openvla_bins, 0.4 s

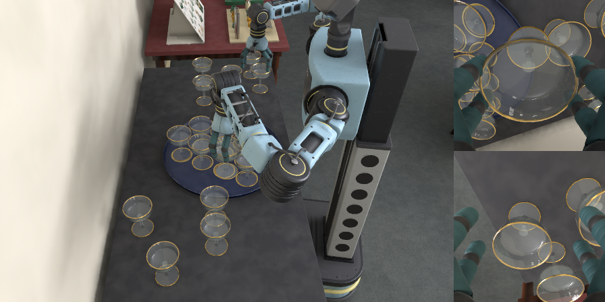R 122 -359 1720, 1 73 68, -96 -18 21, 91, tips 19 -53 131, 19 53 132, -19 53 131, -19 -54 132. L -1 -11 1218, 0 74 68, -41 62 -67, 69, tips 19 42 131, 19 -43 131, -19 -44 131, -19 42 131. Base. Camera 1080, -1 -73 -69

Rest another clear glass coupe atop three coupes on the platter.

141 115 151 129 122 122 207 128 128 128 128 128 128 128 128 128 128 128 128 149 81 178 127 136 134 124 128 128 128 128 128 128 128 128 128 128 128 128 128 128 128
